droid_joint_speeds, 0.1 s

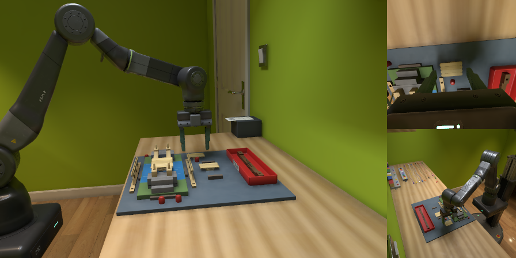R joints -19 41 67 0 72 -70, 622 130 899, 0 0 -100, 100 0 0, 69. Torso joints 348. Base. Camera 529 -765 1148, 10 97 -21, 99 -11 -4

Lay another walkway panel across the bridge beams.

[0.00, 0.01, -0.01, 0.00, 0.00, 0.00, 0.37, -0.001, 0.000, 0.000, 0.00]
